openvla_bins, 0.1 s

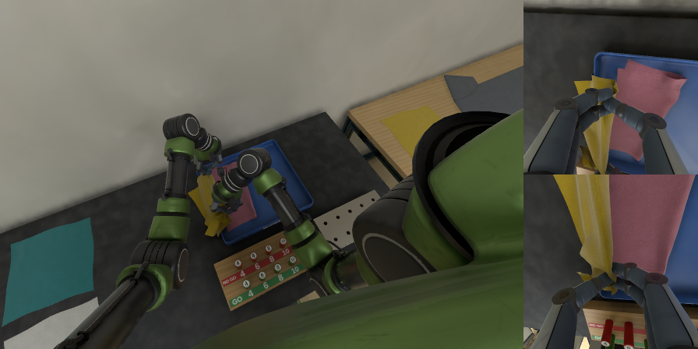R -117 113 788, -16 56 81, 89 -28 37, 0, tips 0 -3 141, 12 6 144, -12 7 144. L -189 -17 863, -16 56 81, 89 -28 37, 0, tips 0 -1 139, 12 -5 144, -12 -3 143. Base. Camera 821, 0 -50 -86

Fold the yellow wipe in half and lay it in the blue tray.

132 127 132 128 126 129 0 128 128 128 128 128 128 128 128 128 132 127 132 128 127 128 0 128 128 128 128 128 128 128 128 128 128 128 128
